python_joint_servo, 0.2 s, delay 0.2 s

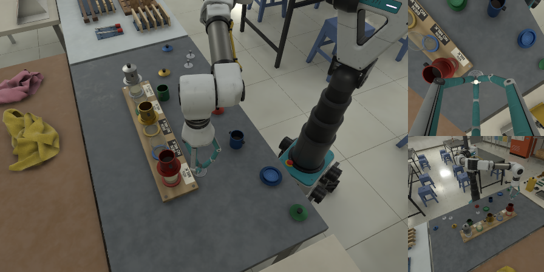R joints 101 23 -109 74 103 -78 -39, 698 -132 168, 0 0 -100, 5 100 0, 9, tips 0 -12 199, 9 6 199, -8 5 199. Torso joints 402. Base. Camera 998 184 860, -44 -44 -78, -69 73 -2
arm.servo_j([1.766, 0.404, -1.905, 1.295, 1.801, -1.363, -0.676])
arm.gripper.move(0.009)
arm.move_thumb(0.000, -0.012, 0.199)
arm.move_index(0.009, 0.006, 0.199)
arm.move_middle(-0.008, 0.005, 0.199)
torso.move(0.402)
base.move(0.000, 0.000, 0.000)

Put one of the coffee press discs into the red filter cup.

arm.servo_j([1.788, 0.442, -1.867, 1.094, 1.827, -1.470, -0.903])
arm.gripper.move(0.000)
arm.move_thumb(0.000, -0.008, 0.197)
arm.move_index(0.002, 0.001, 0.196)
arm.move_middle(-0.001, 0.003, 0.196)
torso.move(0.403)
